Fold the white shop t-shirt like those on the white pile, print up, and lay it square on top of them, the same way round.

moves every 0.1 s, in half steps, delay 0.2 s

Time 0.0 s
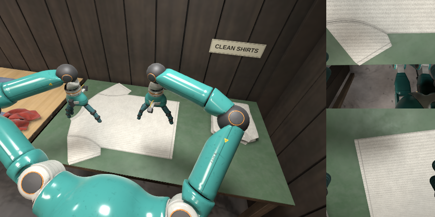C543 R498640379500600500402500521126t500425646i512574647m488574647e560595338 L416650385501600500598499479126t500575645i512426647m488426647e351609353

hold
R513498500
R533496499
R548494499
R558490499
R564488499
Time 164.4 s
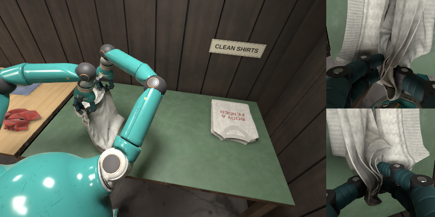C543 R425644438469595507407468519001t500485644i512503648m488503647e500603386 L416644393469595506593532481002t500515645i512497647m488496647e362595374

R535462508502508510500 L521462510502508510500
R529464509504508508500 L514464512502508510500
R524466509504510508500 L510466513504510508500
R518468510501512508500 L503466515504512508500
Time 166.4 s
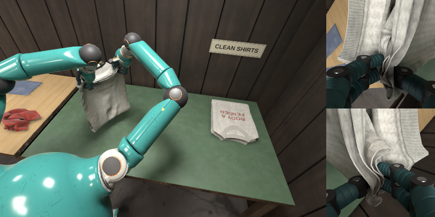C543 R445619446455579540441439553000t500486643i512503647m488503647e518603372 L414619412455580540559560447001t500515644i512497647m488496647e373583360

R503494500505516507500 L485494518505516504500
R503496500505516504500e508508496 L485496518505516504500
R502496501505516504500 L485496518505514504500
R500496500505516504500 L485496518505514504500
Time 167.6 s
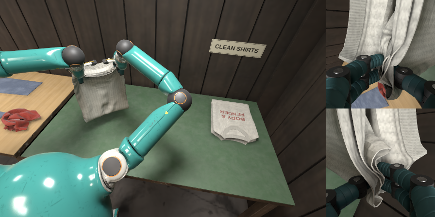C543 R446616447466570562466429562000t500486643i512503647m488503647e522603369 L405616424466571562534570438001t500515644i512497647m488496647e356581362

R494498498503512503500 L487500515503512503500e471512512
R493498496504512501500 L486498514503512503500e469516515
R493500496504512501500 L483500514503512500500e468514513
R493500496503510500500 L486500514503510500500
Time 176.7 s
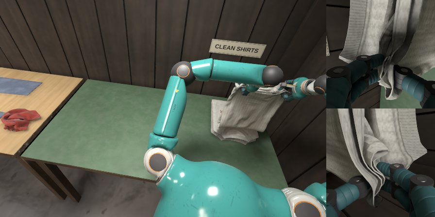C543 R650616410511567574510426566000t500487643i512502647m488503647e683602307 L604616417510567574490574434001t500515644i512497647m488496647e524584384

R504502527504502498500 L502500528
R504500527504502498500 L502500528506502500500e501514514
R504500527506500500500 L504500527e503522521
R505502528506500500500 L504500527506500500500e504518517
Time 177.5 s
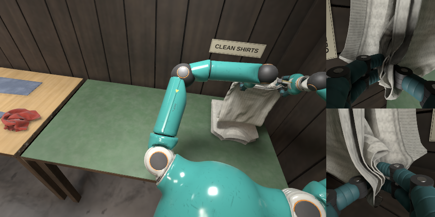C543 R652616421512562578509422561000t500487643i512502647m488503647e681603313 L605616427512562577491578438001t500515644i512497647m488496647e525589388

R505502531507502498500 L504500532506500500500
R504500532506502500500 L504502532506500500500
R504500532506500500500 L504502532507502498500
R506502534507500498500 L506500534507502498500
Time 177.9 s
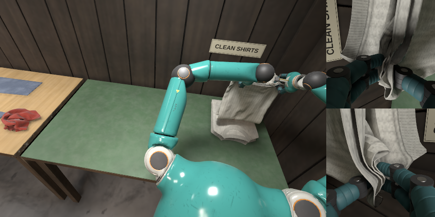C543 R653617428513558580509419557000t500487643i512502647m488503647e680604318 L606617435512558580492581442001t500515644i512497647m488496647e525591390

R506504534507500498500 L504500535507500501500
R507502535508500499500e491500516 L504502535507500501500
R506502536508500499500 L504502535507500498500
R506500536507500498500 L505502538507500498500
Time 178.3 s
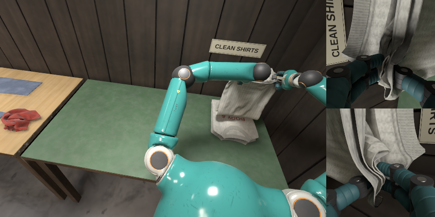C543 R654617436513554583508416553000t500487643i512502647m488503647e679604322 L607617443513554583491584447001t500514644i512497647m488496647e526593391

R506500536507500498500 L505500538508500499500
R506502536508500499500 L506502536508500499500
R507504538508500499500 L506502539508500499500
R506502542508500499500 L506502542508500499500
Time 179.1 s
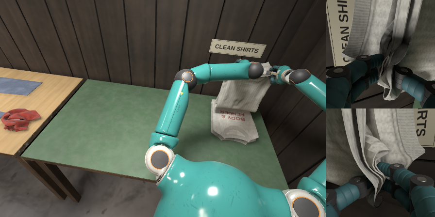C543 R656618453514544589507410544000t500487643i512502647m488503647e675607331 L610618460513544589493590456001t500514644i512497647m488496647e529598394

R508504549511500499500 L508504549511500499500
R510508550510500498500 L507506550511500499500
R508504549511500496500 L506504549510500498500
R507506548510500498500 L507506548510500498500
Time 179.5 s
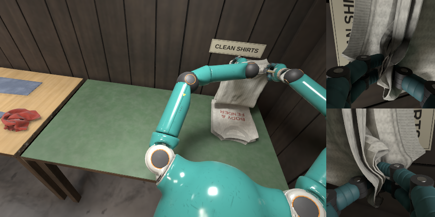C543 R658619465514536592506407536000t500487643i512502647m488503647e670611340 L612619472514536592494593464001t500514644i512497647m488496647e533603396

R508506546511502499500 L507504545511500499500
R508506543511502499500 L506506542510500498500
R506506539510500498500 L506506539510500498500e520516498
R506506536507500498500 L505506538508500499500e521516497
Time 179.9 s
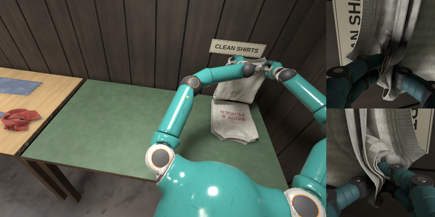C543 R659620474515530594505405530000t500487643i512502647m488503647e667614345 L613620481514530594495595470001t500514644i512497647m488496647e536607396

R507506532507500498500 L505506531508500499500e520518498
R505508528506500500500 L504508527
R505512522506500500500 L503510524504500498500
R503512518 L503512521504500498500
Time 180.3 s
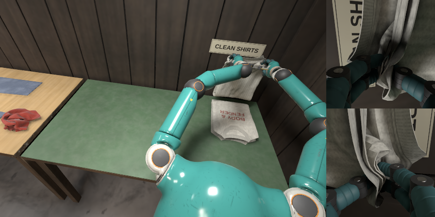C543 R661622483515525596504403524000t500487643i512502647m488503647e661619353 L614622490514525596496597475001t500514644i512497647m488495647e542612396

R504518517504500498500e487508515 L503518518504500501500
R503520518 L501520517504500501500
R503520515503500500500 L501520514
R502524513 L502524513501500498500
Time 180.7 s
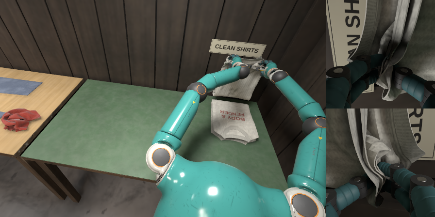C543 R661625486515522596503402522000t500487643i512502647m488503647e659621355 L615624494515522596496597478001t500514644i512497647m488495647e544615396

R502520507 L502520507
R500520503 L500520503
R500518497 L498518499502500501500
R498518493 L498518493
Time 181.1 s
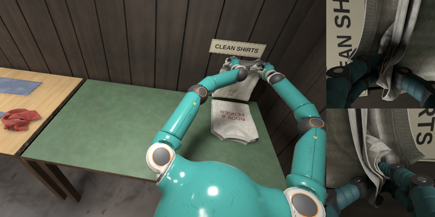C543 R662629489515521597503402521000t500487643i512502647m488503647e657624357 L616630496515521597497598479001t500514644i512497647m488495647e545618397

R500518487 L498516487
R499518483 L497514485
R497516482 L497516482
R498514480 L495516481
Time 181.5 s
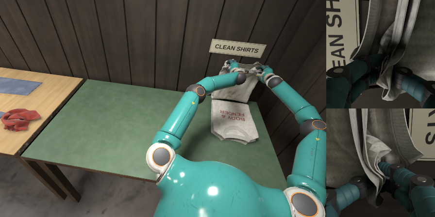C543 R661634486515521597503402521000t500487643i512502647m488503647e661626355 L615634493515521597497598479001t500514644i512497647m488495647e543618398

R497516482 L497516482
R497516482 L497516482
R497516482e520504483 L497516482
R497516482e518502481 L497516482
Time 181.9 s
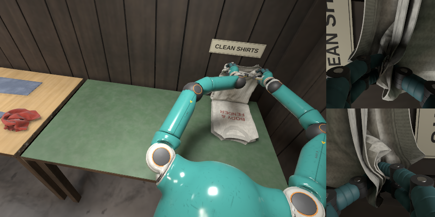C543 R661638482515521597503402521000t500487643i512502647m488503647e666628352 L614638489515521597497598479001t500514644i512497647m488495647e540617399

R497516482e517506486 L497516482
R497514482e516506487 L496512483501500498500
R497516482 L497516485
R497512482503500500500 L497514482
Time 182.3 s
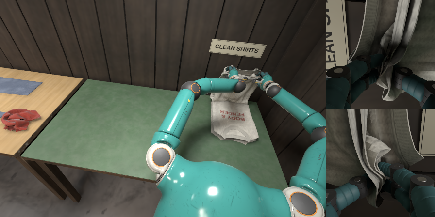C543 R660641478515521597503402521000t500487643i512502647m488503647e670629349 L614641485515521597497598479001t500514644i512497647m488495647e537616400

R498516480 L498516480
R498514480 L497514482502500501500
R497512482 L497512482
R497514482 L497512482
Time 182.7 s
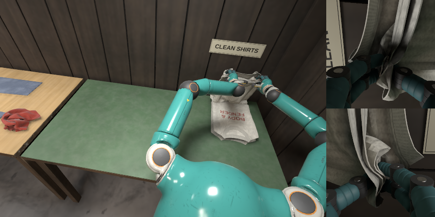C543 R660644474515520597503402520000t500487643i512502647m488503647e674631345 L613644481515520597497598480001t500514644i512497647m488495647e536616401

R495514481 L497512482
R497514479 L497514482
R498512480 L497512479
R497510482501500498500 L498512480
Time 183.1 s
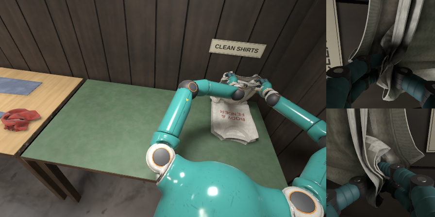C543 R659647470515520597503402520000t500487643i512502647m488503647e676633343 L613647478515520597497598480001t500514644i512497647m488495647e535616401

R497512482 L497512482
R497512482 L497512482
R497510482 L497512482503500500500
R497510482 L497510482
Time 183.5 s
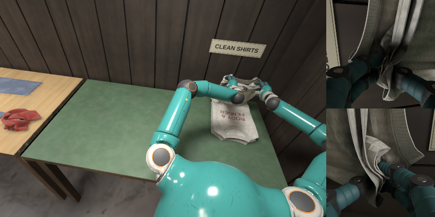C543 R658650466515520597503402519000t500487643i512502647m488503647e679635340 L612650473515520597497598480001t500514644i512497647m488495647e534615401

R497512482e510500485 L497512482
R497510482502500501500e509498486 L496510483
Re505504494 L498506490
R500502497
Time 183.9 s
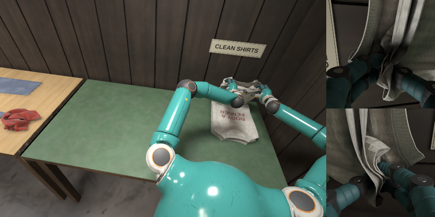C543 R658652462515519597503402519000t500487643i512502647m488503647e681635338 L612652469515519597497598481001t500514644i512497647m488495647e533615401

hold
hold
hold
hold
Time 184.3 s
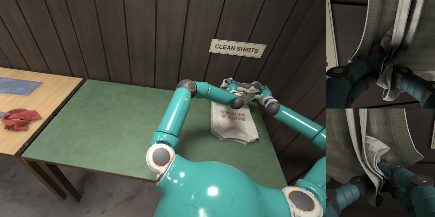C543 R658652461515519597503402519000t500487643i512502647m488503647e681636337 L611652468515519597497598481001t500514644i512497647m488495647e533615401

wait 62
Re496480502
Re492462504
Re490454502
R500502500e487454502 Le501498498
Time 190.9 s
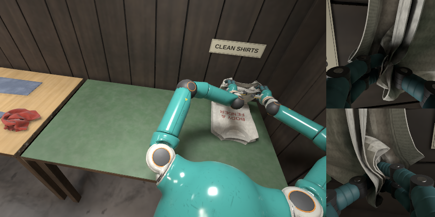C543 R658653462515519597503402519000t500487643i512502647m488503647e681634337 L611652468515519597497598481001t500514644i512497647m488495647e533615401

Re483452504
Re483458504
Re481454505
Re478458508
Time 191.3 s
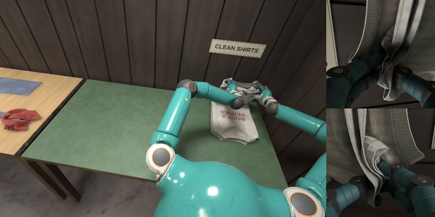C543 R658653462515519597503402519000t500487643i512502647m488503647e677622338 L611653468515519597497598481001t500514644i512497647m488495647e533615401

R498502499e475458508
Re474458507
Re472460508
Re468460510
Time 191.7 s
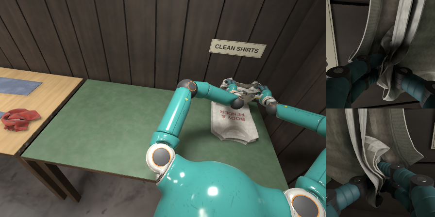C543 R658653461515519597503402519000t500487643i512502647m488503647e674615339 L611653468515519597497598481001t500514644i512497647m488495647e533615401

Re465460510
hold
hold
hold
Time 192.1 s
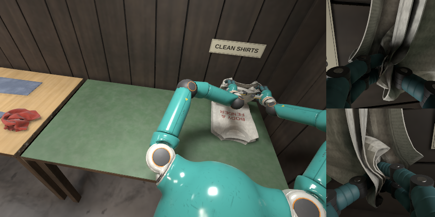C543 R657652461515519597503402519000t500487643i512502647m488503647e666606341 L611652468515519597497598481001t500514644i512497647m488495647e533615401

hold
hold
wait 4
R499508489 L498508490
R497516479e520514488 L497518479
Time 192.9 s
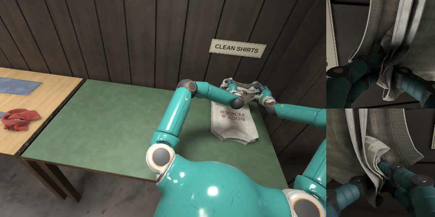C543 R658652461515519597503402519000t500487643i512502647m488503647e666606341 L611652468515519597497598481001t500514644i512497647m488495647e533615401

R496520473e530522483 L496522473503500500500
R498522472503500500500e531526482 L496522471
R496522471e532530480 L496522471
R495524469e530532483 L496524471503498500500
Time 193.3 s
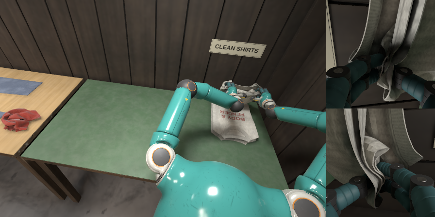C543 R657655458515519597503402519000t500487643i512502647m488503647e670608339 L611655465515519597497598482001t500514644i512497647m488495647e533615401

R496522468503500500500 L497524469
R496526468 L496528468
R496528468 L494528466503500500500
R494526466503500500500 L494526466
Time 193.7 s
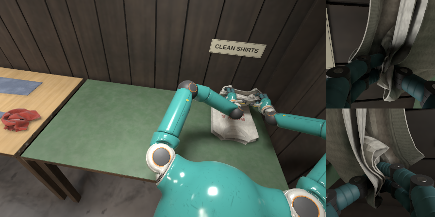C543 R656660451515517597503401517000t500487643i512502647m488503647e676614335 L610660458515517597498599483001t500514644i512497647m488495647e535617401

R494526466 L496528468503500500500
R496526468503500500500e509512492 L496528468
R496528468503500500500e509510492 L496528468503500500500e515506494
R494528466503500500500e509514492 L496526468503500500500e522496490
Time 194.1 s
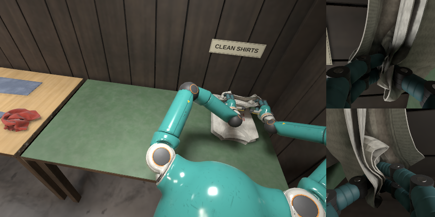C543 R655666444515516598503401516000t500487643i512502647m488503647e680618332 L609666451515515598498599485001t500514644i512497647m488495647e537619401

R494528466503500500500 L497526466503500500500e528488482
R496528468503500500500 L496526468503500500500e532492480
R497526469504500498500 L496526468503500500500e529502485
R495528469 L495528469503498500500e529506485
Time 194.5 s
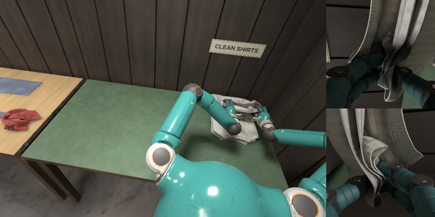C543 R654672436515514598502401514000t500487643i512502647m488503647e682621330 L608673444515514598498599487001t500514644i512497647m488495647e541619399

R493524471503500500500 L496524471504500498500e531504482
R496524471503500500500 L496524471e524506487
R496522473503500500500 L496522473503500500500e522512490
R495524475503500500500 L497524476e524510487
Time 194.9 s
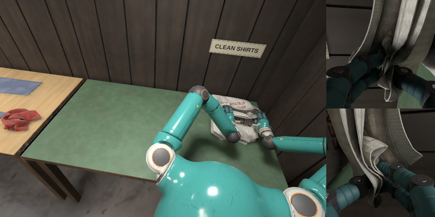C543 R653679429515511598502401511000t500487643i512502647m488503647e684625329 L607679436515511598499599489001t500514644i512497647m488495647e548619395

R495522478503500500500 L497522476503500500500e523504485
R497518479503500500500e508522494 L497516479e525504482
R498520480e510528488 L497520482e524508484
R499516483503500500500e511524491 L499516483502500501500e520506486
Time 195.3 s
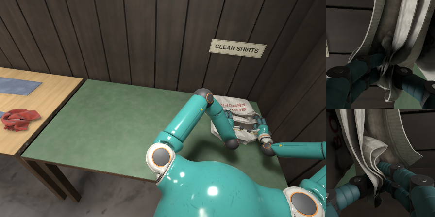C543 R652683424515509598502400509000t500487642i512502647m488503647e685628329 L606683431515509598499600491001t500514644i512497647m488495647e552621393

R497512485 L497514485e521506484
R497514485 L497514485501500498500e517502486
R498512487 L498512487
R498514487 L499512489502500501500
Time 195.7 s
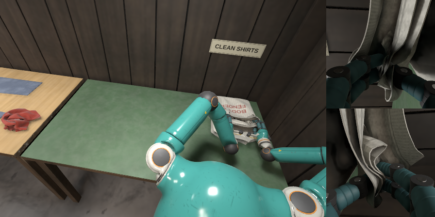C543 R651687420515508599501400507000t500487642i512502647m488503647e687633327 L605687427515508599499600492001t500514644i512497647m488495647e558622389

R498508490 L499508489
R499508492501500498500 L498510490
R500506494 L500506494
hold
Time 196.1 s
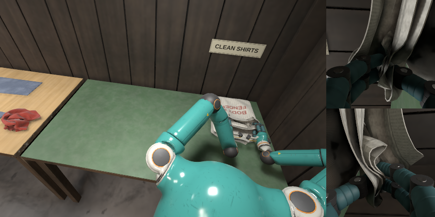C543 R651689418515508599501400507000t500488642i512502647m488503647e687635327 L605690425515507599499600493001t500514644i512497647m488495647e559624388

hold
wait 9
R503500500 L503500500 B500501500
R507500501 L506500500 B499503499
R510500501 L510500501 B498506498
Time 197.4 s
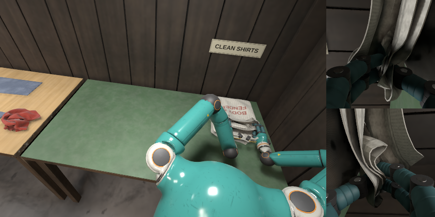C543 R651690417515507599501400507000t500488642i512502647m488503647e687635327 L605690424515507599499600493001t500514644i512497647m488495647e559624388

R513498500 L513500500501498498500 B498509497
R516498500500498500500 L514500499 B498511497
R519500503 L517500499 B497512497
R520502501 L520500498 B497513497
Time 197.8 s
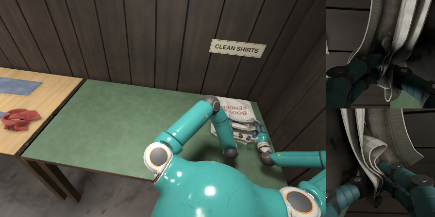C543 R651690417516507599501400507000t500488642i512502647m488503647e686635325 L605690424515507599499600493001t500514644i512497647m488495647e559625387

R521500500 L523500498500498500500 B497514496
R524500502500498500500 L523500501 B496515496
R524500502 L523500501 B496515496
R521498500500498500500 L521498497500498500500 B497514496
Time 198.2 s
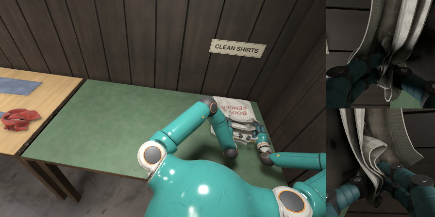C543 R651690417516507599501400507000t500488642i512502647m488503647e680634320 L605690424515507599499600493001t500514644i512497647m488495647e555627386

R523500501e503492490 L521500497 B497513496
R521502502 L521502500 B497513496
R517500501500498500500 L517500499 B497511497
R514500499 L513500500 B498509498
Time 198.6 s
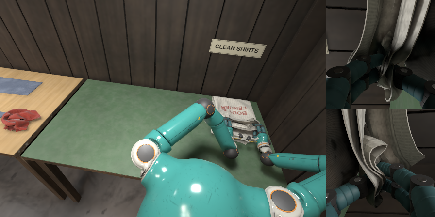C543 R652690417516507598501400507000t500488642i512502647m488503647e675633317 L605690424515507599499600493001t500514644i512497647m488495647e552629385

R511500499 L511500499 B498507498
R510500501 L508500499500498500500 B499505498
hold
hold
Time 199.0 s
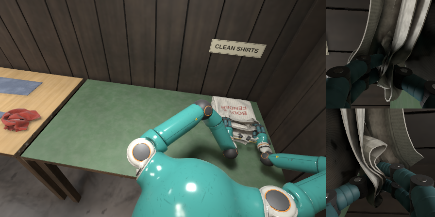C543 R651690417516507599501400507000t500488642i512502647m488503647e672633314 L605690424515507599499600493001t500514644i512497647m488495647e551629384

hold
hold
hold
hold
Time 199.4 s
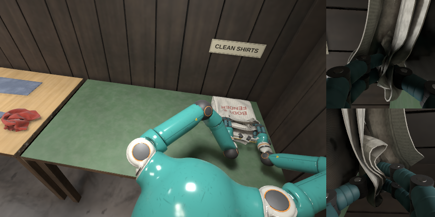C543 R652690417516507598501400507000t500488642i512502647m488503647e673633314 L605690424515507599499600493001t500514644i512497647m488495647e551630384

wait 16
Rt500524487m500476486 Lt500471484i500524485m500524485
Rt500517492i500485490m500486491 Lt500479490i500515491m500515491
Rt500501500i500504497m500504498 Lt500496498i500496497m500497497
Rt500490503i500518499m500517500 Lt500508501i500482499m500484499
Rt500487503i500520499m500519500 Lt500511502i500481500m500482500
Rt500487503i500519500m500518500 Lt500513502i500481500m500483500
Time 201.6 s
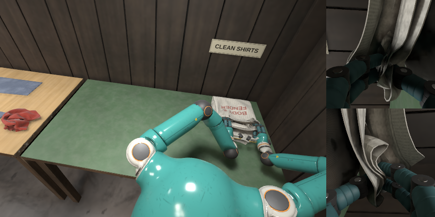C543 R652690417516507598501400507000t500488642i512504647m488505647e672633314 L605690424515507599499600493002t500513644i512495647m488494647e551630384

Rt500490502i500509500m500508500 Lt500506501i500492501m500492501
Rt500493501i500502500m500502500 Lt500501500i500498500m500498500
Rt500495501 Li500500501
Rt500504499m500498500 Lt500493498i500505499m500505499
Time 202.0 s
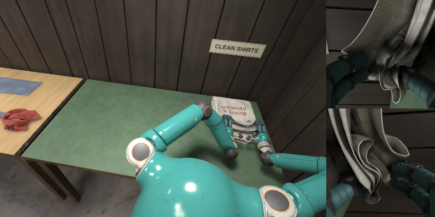C543 R652689417516507598501400507032t500475646i512524646m488524646e672633314 L605690424515507599499600493032t500525646i512476646m488476646e551630384

Rt500510497i500496499m500495499 Lt500487496i500508498m500509498
Rt500515495i500493498m500492498 Lt500487496i500509497m500509497
Rt500510497m500494498 Lt500493499i500505499m500506499
Rt500504500i500497500m500497500 Lt500499501m500502500
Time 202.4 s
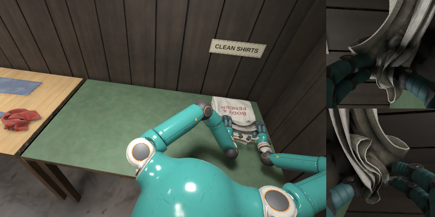C543 R652690417516508598501400508024t500480645i512522646m488521646e672633314 L605690424515507599499600493018t500517643i512481645m488481645e551630384

Rt500499502i500500501 L500500500t500502502i500500501m500500501
Rm500501501 Lt500502501m500499501
Lt500502501i500499501
Ri500500501 Lt500502501m500499501
Rt500499501 Lt500502501i500499501
Ri500500501
hold
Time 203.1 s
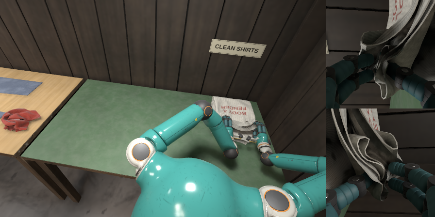C543 R652690417516507598501400507016t500485645i512518646m488517646e672633314 L605690424515507599499600493015t500516645i512483646m488483646e551630384

Rm500500501
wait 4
R498500493 L499500492
R497500485e507508485 L499500486
R498500480e508510478 L498500480
R498500480e508508478 L497500479t500501500
R497500479500498500500e504502480 L497500479
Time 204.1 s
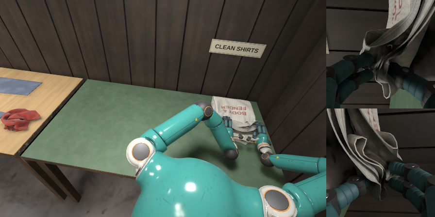C543 R651690416516507598501400507017t500484645i512518647m488517647e673634313 L605690423515507599499600493016t500516645i512483646m488483646e551630383

R495500478 L498500477e510488482
R497500476 L498500475e514488478
R496500473 L496500473e512488479
R496500473 L495500475t500506500i500495500m500494500
